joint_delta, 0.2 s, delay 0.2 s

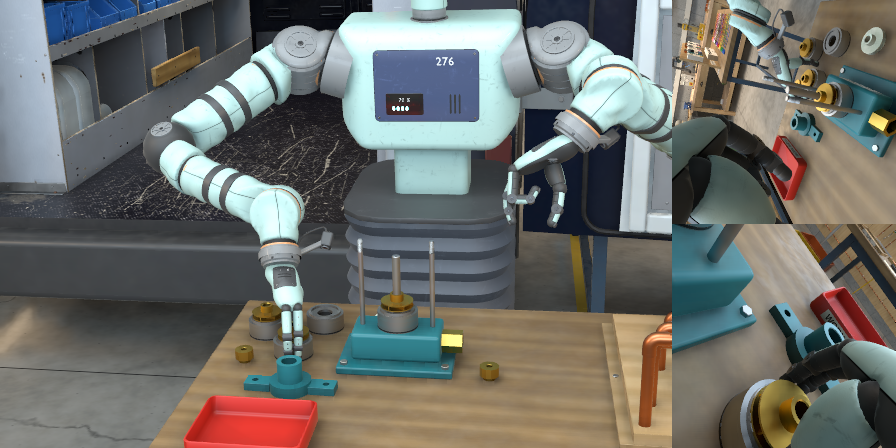R joints 51 53 -65 104 53 -67 75, 505 -162 23, 0 -1 -100, 96 26 0, 70, tips 12 -2 104, 18 81 105, 3 80 105. L joints 52 52 -23 97 116 -92 -34, 533 190 237, 42 -3 -91, 8 100 0, 26, tips 13 -13 104, 13 -65 105, 5 -37 62. Torso joints 300. Base. Camera 1831 192 673, -93 -19 -32, -19 98 -4

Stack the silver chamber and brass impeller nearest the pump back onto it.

R500500500500500500500469t501525499i500483500m500489499 L500500500500500500500499t500500500i500500500m500500500 B500500500
